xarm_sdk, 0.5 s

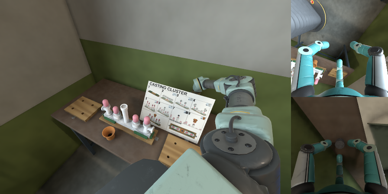R 347 -710 43, 4 -6 -100, 54 84 -3, 48, tips 0 -32 147, 28 16 147, -28 16 147. L 400 369 322, 0 0 -100, 11 99 0, 63, tips 0 40 146, 34 -19 146, -34 -20 146. Base. Head -38 42. Camera 90 -53 695, 58 -46 -67, -62 -79 0
right.set_servo_cartesian([346.8, -710.0, 42.8, -178.1, 3.6, 147.5])
right.set_gripper_position(287)
right.move_thumb(0.0, -32.3, 146.9)
right.move_index(27.7, 15.9, 146.8)
right.move_middle(-27.6, 16.0, 147.0)
left.set_servo_cartesian([400.0, 369.1, 322.2, 180.0, -0.1, 173.5])
left.set_gripper_position(375)
left.move_thumb(0.0, 39.5, 146.3)
left.move_index(34.0, -19.4, 146.1)
left.move_middle(-34.3, -19.6, 146.2)
base.move(0.0, 0.0, 0.0)
head.move(-38.0, 42.0)

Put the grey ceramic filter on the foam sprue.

right.set_servo_cartesian([348.1, -711.1, 18.7, -178.1, 3.6, 147.5])
right.set_gripper_position(167)
right.move_thumb(0.0, -21.5, 147.0)
right.move_index(18.7, 10.6, 146.9)
right.move_middle(-18.5, 10.4, 147.0)
left.set_servo_cartesian([400.2, 369.1, 322.1, 180.0, -0.1, 173.5])
left.set_gripper_position(374)
left.move_thumb(0.0, 39.6, 146.3)
left.move_index(34.0, -19.2, 146.0)
left.move_middle(-33.7, -19.1, 146.1)
base.move(0.0, -0.1, 0.0)
